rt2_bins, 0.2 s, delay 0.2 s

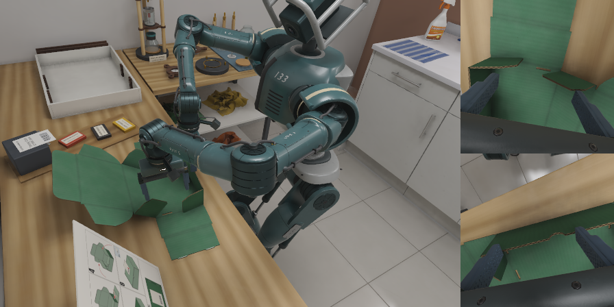R 378 23 908, 0 0 -100, -16 99 0, 104. L 458 184 926, -9 -2 -100, 98 15 -9, 105. Base. Camera 453 849 1614, -19 -75 -64, -98 19 7

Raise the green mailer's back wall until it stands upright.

0 128 128 128 128 128 128 13 127 128 128 127 129 128 13 128 128 128
